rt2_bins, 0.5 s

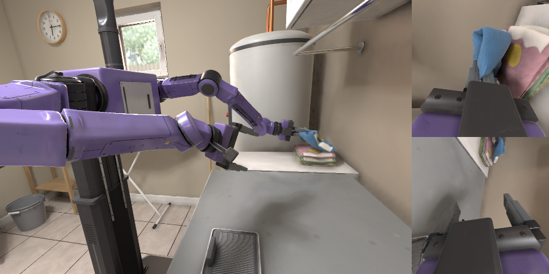R 511 -107 1042, 66 62 -43, 31 29 90, 94. L 788 311 987, 99 0 -17, -17 1 -99, 10. Base. Camera 514 -628 1222, -22 94 -25, 98 21 -6

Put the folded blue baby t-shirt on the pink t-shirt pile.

0 128 128 128 128 128 128 1 122 128 120 127 134 128 234 128 128 128
